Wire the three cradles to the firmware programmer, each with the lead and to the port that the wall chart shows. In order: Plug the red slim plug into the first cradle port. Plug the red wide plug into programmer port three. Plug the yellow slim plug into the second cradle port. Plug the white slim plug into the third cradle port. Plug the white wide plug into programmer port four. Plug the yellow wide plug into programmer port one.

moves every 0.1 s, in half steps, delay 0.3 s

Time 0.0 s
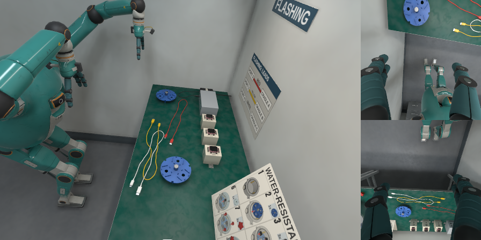C540 R402615418500600500492500600126t500425646i512574647m488574647e390577346 L452606521501600500508500400126t500575645i512426647m488426647e386571549

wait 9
R501500498500498500500 Lt500499500i500501500m500501500
R501502481500490500500 Lt500491500i500509500m500509500
R504504462500482500500 Lt500488500i500512500m500512500
R505506443500474500500 Lt500489500i500511500m500511500
R505508432500466500500 Lt500492500i500511500m500511500
R505508426500464500500 Lt500493500i500511500m500511500
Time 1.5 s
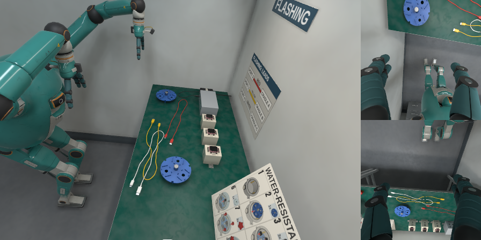C540 R403616415500600500487500599126t500425646i512574647m488574647e389578345 L452606521501600500508500400122t500570646i512432647m488432647e386571549

R507506426498464501500 Lt500494500i500511500m500511500
R507508428498464501500 Lt500494500i500511500m500511500
R507508428500464500500 Lt500494500i500511497m500511497
R506508428500464500500 Lt500493500i500511493m500511493
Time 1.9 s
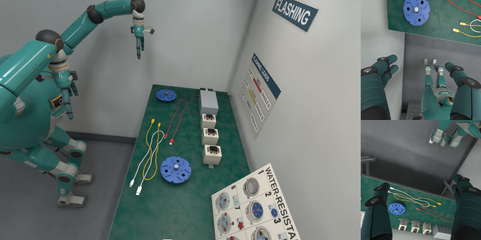C540 R404617400500600501463499593126t500425646i512574647m488574647e382585335 L452606521501600500508500400096t500559646i512446647m488446647e386571549

R506506428498464501500 Lt500492500i500512487m500512487
R507508426498464501500 Lt500491497i500512486m500512486
R507508428500464500500 Lt500491494i500504493m500504493
R505506441500470500500 Lt500491491i500503496m500503496
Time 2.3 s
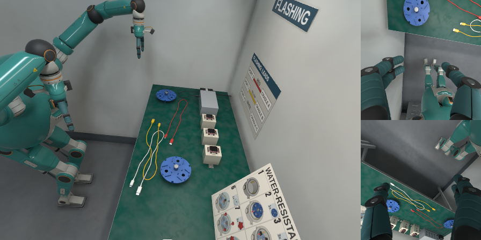C540 R406619384500600501439499579126t500425646i512574647m488574647e372592326 L452606521501600500508500400074t500551646i512460642m488460642e386571549

R504504453498476501500 Lt500490487
R504504460498478501500 Lt500490493
R504506460499478498500 Lt500491500i500506497m500506497
R504506453499478498500 Lt500502502i500501499m500501499
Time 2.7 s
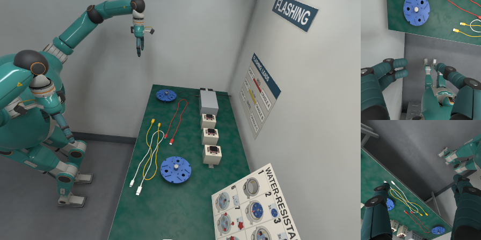C540 R407620370500600501421499562126t500425646i512574647m488574647e363596321 L452606521501600500508500400054t500539639i512468632m488468632e386571549

R505504449500476500500 Lt500501496
R504504453500476500500 Lt500500496i500500501m500500501
R503504458498480501500e473494499 Lt500493497i500505499m500505499
R501502473498488501500 Lt500500498i500499500m500499500
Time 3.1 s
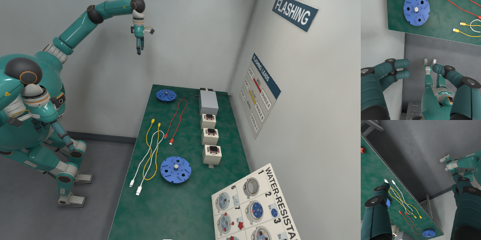C540 R408621360500600501412500547126t500425646i512574647m488574647e357598319 L452606521501600500508500400044t500532635i512472630m488472630e386571549

Lt500501498
R502500499499498498500 Li500496501m500496501
hold
R500500500
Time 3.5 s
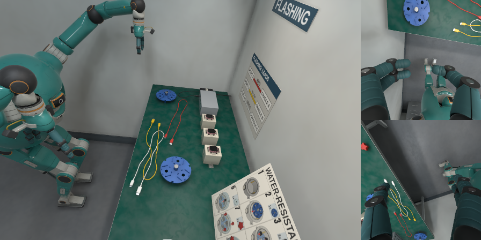C540 R409622352500600500407500536126t500425646i512574647m488574647e352598319 L452606521501600500508500400040t500530630i512473630m488473630e386571549

B503498499
B511493497
B522487495
B532480493
B540475490
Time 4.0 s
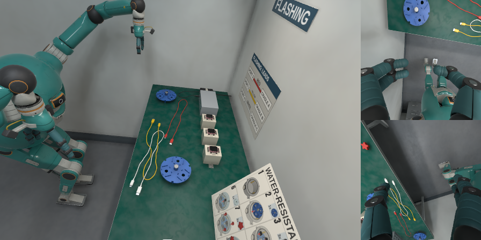C540 R409622352500600500407500536126t500425646i512574647m488574647e352598318 L452606521501600500508500400045t500532629i512470631m488470631e387571549

B546471489
B551468488
B553466487
B554466486
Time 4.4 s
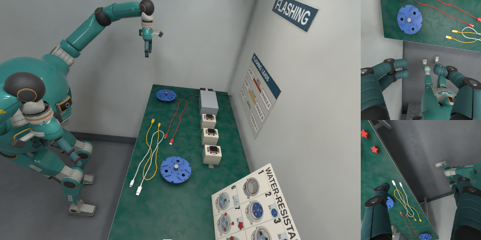C540 R420622343500600500407500538126t500425646i512574647m488574647e362598311 L467606511501600500505500400045t500532629i512470631m488470631e402571541

B553467487
B550469488
B545472489
B537476491
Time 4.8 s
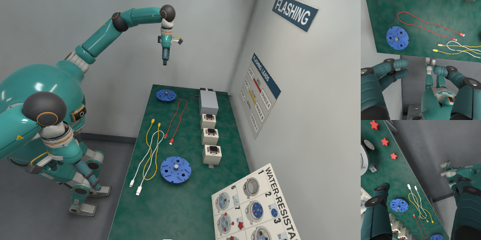C540 R440622326500600500409500541126t500425646i512574647m488574647e381598296 L493606492501600500501500400045t500532629i512470631m488470631e430571524

B529481493
B520487495
B510494497
hold
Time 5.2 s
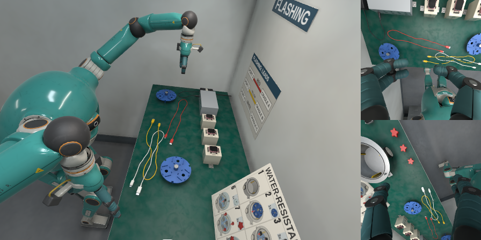C540 R457622310500600500410500544126t500425646i512574647m488574647e396598282 L516606474500600500498500400045t500532629i512470631m488470631e453571509

hold
hold
hold
hold
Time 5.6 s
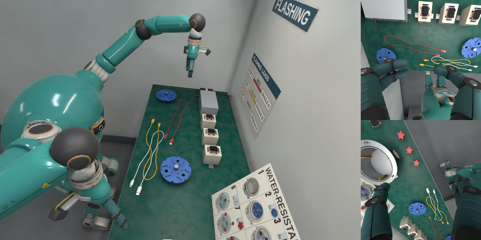C540 R461622306500600500411500545126t500425646i512574647m488574647e400598278 L522606469500600500497500400045t500532629i512470631m488470631e460571504

hold
hold
E503501
E521509
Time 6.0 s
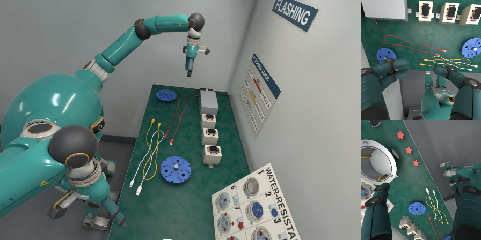C540 R461622306500600500411500545126t500425646i512574647m488574647e400598279 L521606469501600500497500400045t500532629i512470631m488470631e459571504

E551522
E584536
E607545
E614548
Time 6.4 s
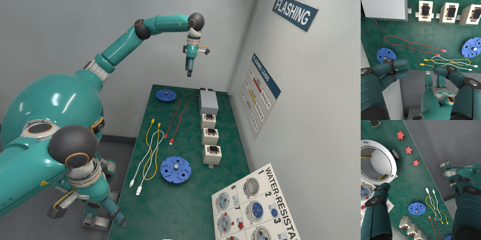C540 R461622306500600500411500545126t500425646i512574647m488574647e400598279 L521606469501600500497500400045t500532629i512470631m488470631e459571504

E601543
E573531
hold
hold
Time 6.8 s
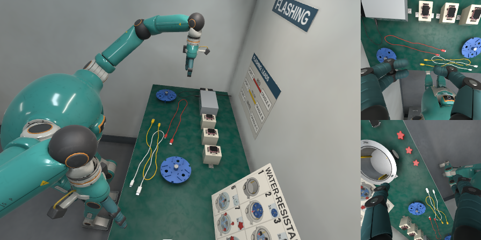C540 R461622306500600500411500545126t500425646i512574647m488574647e400598279 L521606469501600500497500400045t500532629i512470631m488470631e459571504

hold
hold
hold
hold
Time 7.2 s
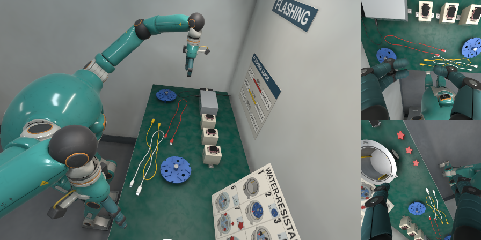C540 R461622306500600500411500545126t500425646i512574647m488574647e400598279 L521606469501600500497500400045t500532629i512470631m488470631e459571504

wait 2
L499504496498504499500
L500510487496508501500
L501516479493514502500
L501520471489520501500e504504499
L500526462485526501500e502504501
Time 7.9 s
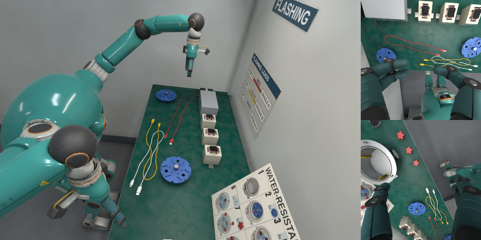C540 R461622306500600500411500545126t500425646i512574647m488574647e400598279 L521606469501600500496500400045t500532629i512470631m488470631e459572505

L499530453481530500500e506506502
L495536444478534501500e508512503
L491540438475536500500e509514505
L489542431469540498500e508514507
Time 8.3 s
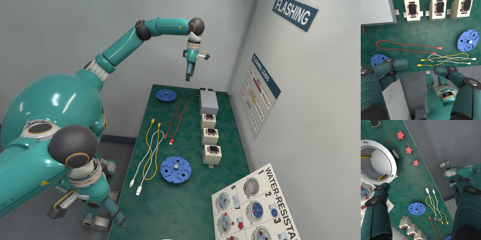C540 R461622306500600500411500545126t500425646i512574647m488574647e400598279 L521612461499599490478490403045t500532629i512470631m488470631e461573505

L485542425465542499500e508516507
L480542422461540498500e509516505
L475542416458540494500e510520508
L471536415454538493500e510522508
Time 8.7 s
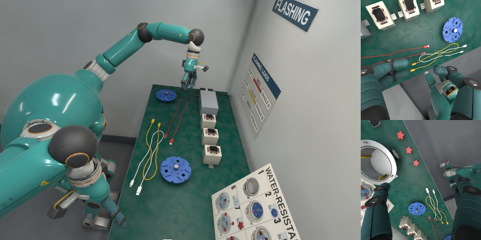C540 R461622306500600500411500545126t500425646i512574647m488574647e400598279 L519620448495596474455475414045t500532629i512470631m488470631e462575505

L469534414453534491500e512524508
L471532417451526490500e511526510
L473526417447518489500e511528512
L478522421446506491500e510532514
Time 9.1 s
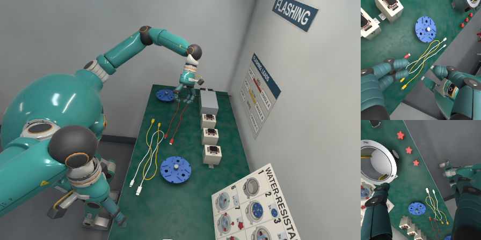C540 R461622306500600500411500545126t500425646i512574647m488574647e400598279 L514628429485585449431454444045t500532629i512470631m488470631e464579506

L488512429448488500500e510532516
L504502438454470512500e506532519
L519498454460454527500e506536521
L533500471465442543500e504542525
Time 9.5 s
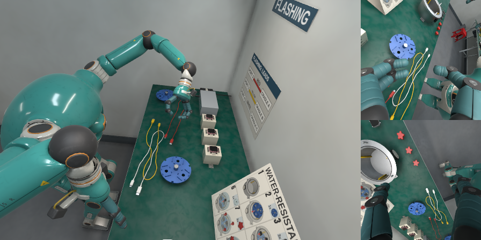C540 R461622306500600500411500545126t500425646i512574647m488574647e400598279 L508634410482561423421445474045t500532629i512470631m488470631e467585508

L544506487471434556500e503540524
L551520504479432563500e499532523
L554532516486432563500e500532519
L555538525494434557500
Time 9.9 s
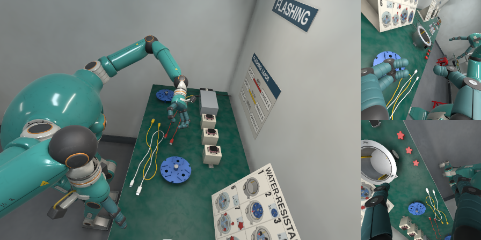C540 R461622306500600500411500545126t500425646i512574647m488574647e400598279 L512633399501533406442424472045t500532629i512470631m488470631e469593512

L554540533501440549500e502518507
L551536536507444542500e504512501
L542532539513448538500e506508496
L531530540516452535500e508504490
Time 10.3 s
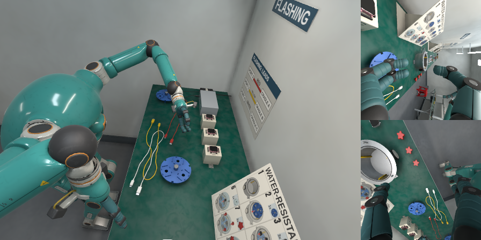C540 R461622306500600500411500545126t500425646i512574647m488574647e400598279 L524639402535531412499406466045t500532629i512470631m488470631e469599515

L518532542520456534500e508502490
L503532543522462537500e505496491
L486532542522468537500e506496489
L474530540522472537500e505498491
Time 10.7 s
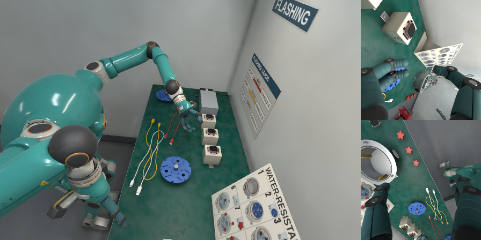C540 R461622306500600500411500545126t500425646i512574647m488574647e400598279 L534647411554551433540414467045t500532629i512470631m488470631e470601515

L463528541524474537500e505498491
L456522538524478537500e506498489
L449516534522484535500e506498487
L446512531522488535500e506498489
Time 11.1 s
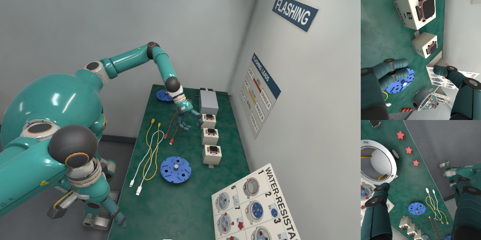C540 R461622306500600500411500545126t500425646i512574647m488574647e400598279 L532655421551574457569435469045t500532629i512470631m488470631e471600513

L446506531521490532500e505500491
L446502529520492530500e504502495
L449500525518496527500e504502495
L455496523515498524500e504502493
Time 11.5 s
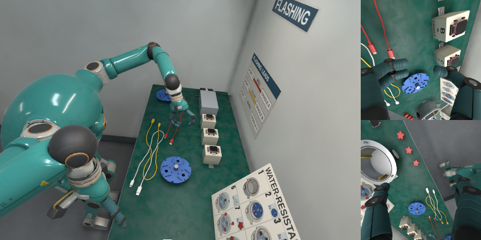C540 R461622306500600500411500545126t500425646i512574647m488574647e400598279 L520659429533592477588461471045t500532629i512470631m488470631e472600511

L458494520514498521500
L463494515513500519500
L470494513511500516500
L477494511508500513500
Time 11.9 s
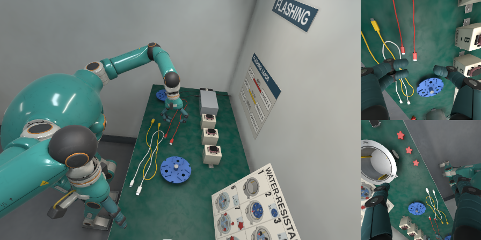C540 R461622306500600500411500545126t500425646i512574647m488574647e400598279 L509660435514599491594484472045t500532629i512470631m488470631e473601510

L485494508506500508500e503506499
L492496506503500505500
L497500503501500503500
hold
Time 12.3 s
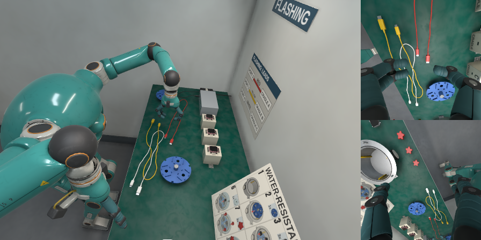C540 R461622306500600500411500545126t500425646i512574647m488574647e400598279 L501658438502600499596498471045t500532629i512470631m488470631e473600509

hold
L500514506t500491500i500507500m500507500
L501528517500498500500t500487500i500512500m500512500
L503546530500494500500t500493500i500506500m500506500
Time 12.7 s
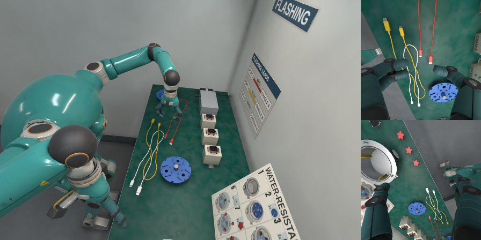C540 R461622306500600500411500545126t500425646i512574647m488574647e400598279 L500658439500600500596500471045t500532629i512470631m488470631e473601509

L505558537500492500500t500498499i500501499m500501499
L503564541500492500500t500503500i500503500m500503500
L502564539500494500500t500500501i500505500m500505500e486520529
L503560530500494500500t500498500i500505500m500505500
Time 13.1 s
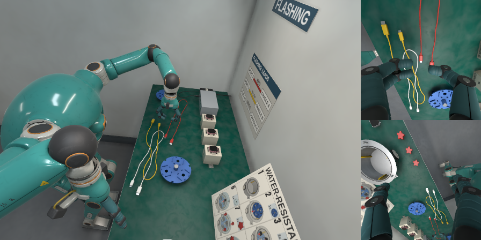C540 R461622306500600500411500545126t500425646i512574647m488574647e400598279 L501665444500600500596500474027t500522629i512478631m488478631e472603512

L502554520t500495500
L501544511500496500500t500495498i500503499m500503499
L501530504t500498500i500501500m500501500
L500514500t500498499i500503499m500503499
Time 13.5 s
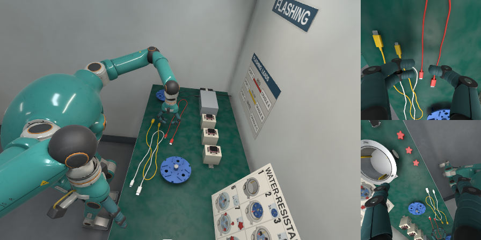C540 R461622306500600500411500545126t500425646i512574647m488574647e400598279 L501680452500600500598500479023t500521629i512482630m488482630e470610518

Lt500495498i500506498m500506498
Lt500500501i500499501m500499501
hold
L500502500
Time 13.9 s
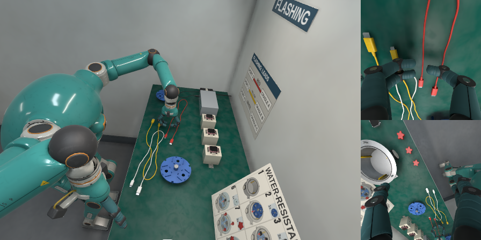C540 R461622306500600500411500545126t500425646i512574647m488574647e400598279 L501684452500600500598500480018t500518629i512484630m488484630e470612518

L502504501
L504508501500498500500i500499500m500499500
L504510499
L504512499
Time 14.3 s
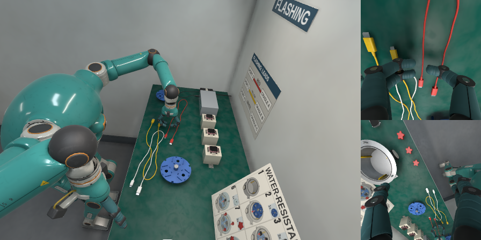C540 R461622306500600500411500545126t500425646i512574647m488574647e400598279 L502685452500600500598500480019t500518630i512483631m488483631e470612518

L504512501501498498500
L502512501
L500510500
L500510500
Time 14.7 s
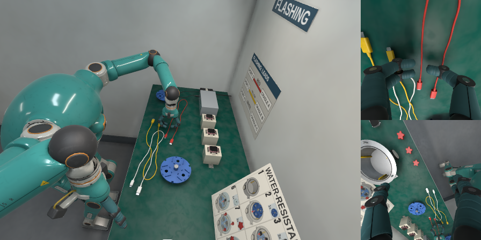C540 R461622306500600500411500545126t500425646i512574647m488574647e400598279 L502687452500600500598500481020t500519630i512482631m488482631e471613518

L500508500
L500508500
L500506500
L500504500
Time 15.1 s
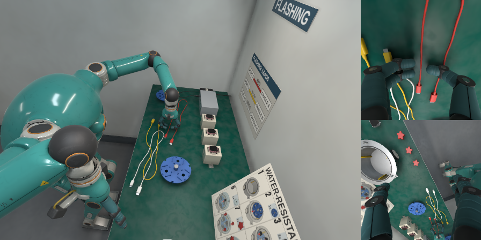C540 R461622306500600500411500545126t500425646i512574647m488574647e400598279 L503689452501600500598500481020t500519630i512482631m488482631e471615518

L500504500
L500506500
L500506500
hold
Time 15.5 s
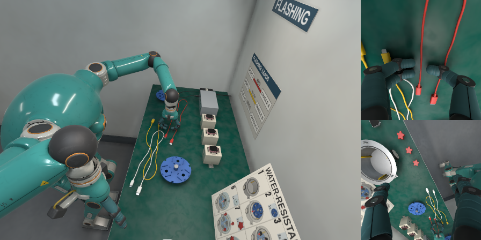C540 R461622306500600500411500545126t500425646i512574647m488574647e400598279 L503690452501600500598499481020t500519630i512482631m488482631e471615518

L500500500
Lt500501500
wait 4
Lt500495500i500505500m500505500
hold
L500502500i500505500m500505500
Lt500497500i500505500m500505500
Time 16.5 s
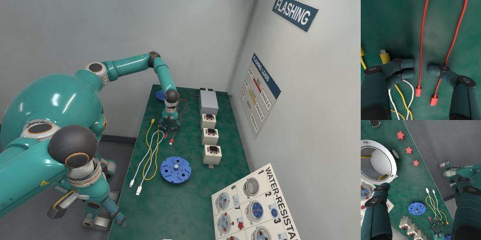C540 R461622306500600500411500545126t500425646i512574647m488574647e400598279 L503691452501600500598499481020t500519629i512482631m488482631e471616518

L500504500t500497500i500505500m500505500
Lt500497500i500505500m500505500
Lt500497500i500505500m500505500
L500502500t500496500i500505500m500505500
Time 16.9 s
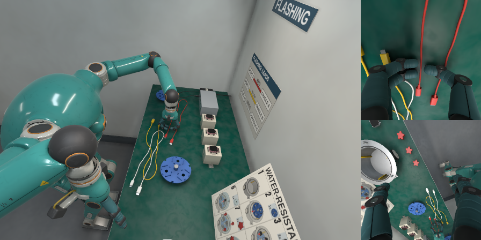C540 R461622306500600500411500545126t500425646i512574647m488574647e400598279 L503691452501600500598499481009t500514629i512488631m488488631e471616518

Lt500496500i500505500m500505500
Lt500496500i500505500m500505500
Lt500496500i500505500m500505500
Lt500496500m500505500
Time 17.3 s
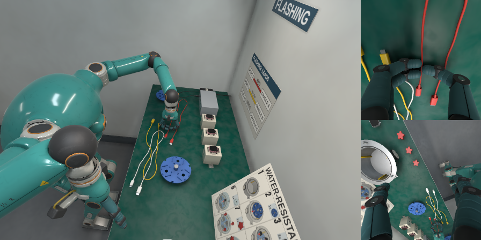C540 R461622306500600500411500545126t500425646i512574647m488574647e400598279 L503691452501600500598499481000t500510629i512494630m488494630e471616518

Lt500499499i500502499m500502499
Lt500495497i500504497m500504497
L499502502t500493495i500506496m500506496
Lt500492495
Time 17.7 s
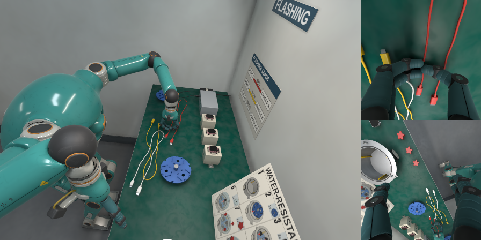C540 R461622306500600500411500545126t500425646i512574647m488574647e400598279 L503691452501600500598499481000t500508630i512496632m488496632e471616518

hold
L500502500
hold
hold
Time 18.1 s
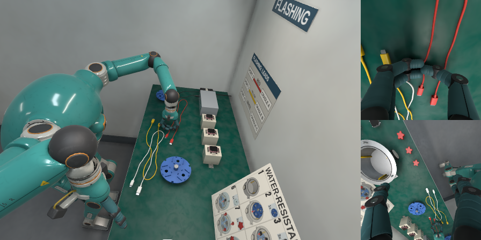C540 R461622306500600500411500545126t500425646i512574647m488574647e400598279 L503691452501600500598499481000t500508630i512497631m488497631e471616518

L503496511
L506490525
L508492539
L510498547
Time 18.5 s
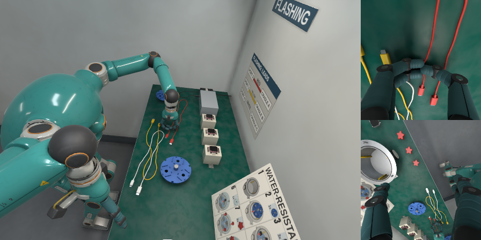C540 R461622306500600500411500545126t500425646i512574647m488574647e400598279 L503691453501600500598499481000t500508630i512497631m488497631e471616518

L509500549
L510500547
L510504541
L507508530
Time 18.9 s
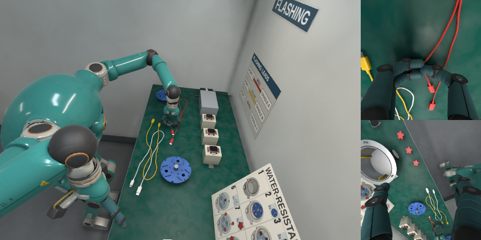C540 R461622306500600500411500545126t500425646i512574647m488574647e400598279 L504690462501600500598500481000t500508630i512497631m488498631e467615523

L503506516
hold
hold
L500500500
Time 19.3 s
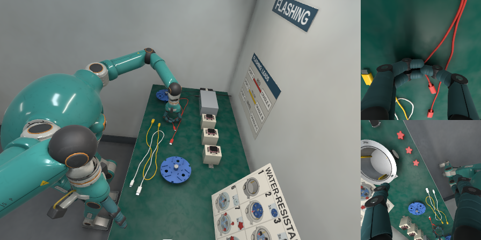C540 R461622306500600500411500545126t500425646i512574647m488574647e400598279 L506691469501600500598500481000t500508630i512497631m488498631e463615528

hold
L494498500500506500500
L487498502498514499500
L480498502498518499500
L478500501500520500500
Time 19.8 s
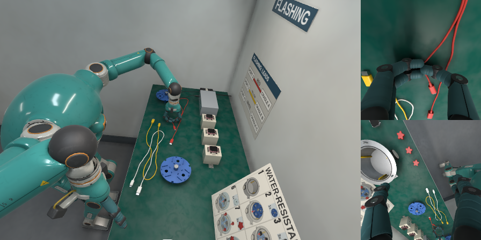C540 R461622306500600500411500545126t500425646i512574647m488574647e400598279 L506691470501600500598500481000t500507630i512497631m488498631e463615528

L481502500500518500500
L487502502499514502500i500506497
L493502502e497492503
L497500501500502500500
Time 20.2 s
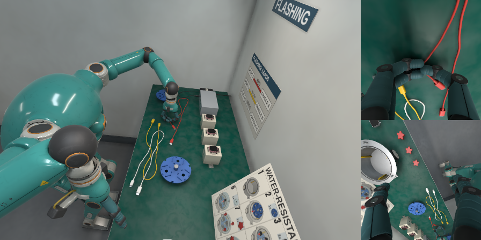C540 R461622306500600500411500545126t500425646i512574647m488574647e400598279 L502690470501600500595499467000t500507630i512497631m488498630e461615530

hold
L500500500
hold
L500500500t500497497i500501498m500500498
